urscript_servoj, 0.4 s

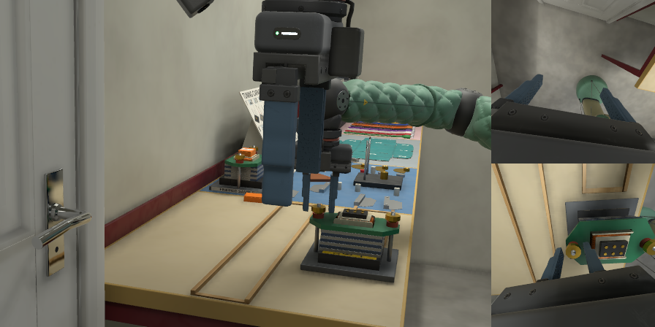R joints 106 53 -93 114 -78 95 141, 691 -237 109, 0 0 -100, -98 -18 0, 38. L joints -7 125 23 108 128 -91 28, 605 470 320, 0 0 -100, 0 -100 0, 110. Torso joints 478. Base. Camera 513 951 422, 26 -95 -19, -96 -28 4
servoj([1.8488, 0.9318, -1.6285, 1.9894, -1.3532, 1.6504, 2.4559]) # right
rq_move(166) # right
servoj([-0.1161, 2.1851, 0.4082, 1.8811, 2.2261, -1.5963, 0.4867]) # left
rq_move(0) # left
set_torso([0.478])
set_base([0.000, 0.000, 0.0000])

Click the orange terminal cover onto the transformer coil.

servoj([1.8586, 0.9283, -1.6211, 1.9826, -1.3408, 1.6641, 2.4537]) # right
set_base([0.000, 0.000, 0.0004])
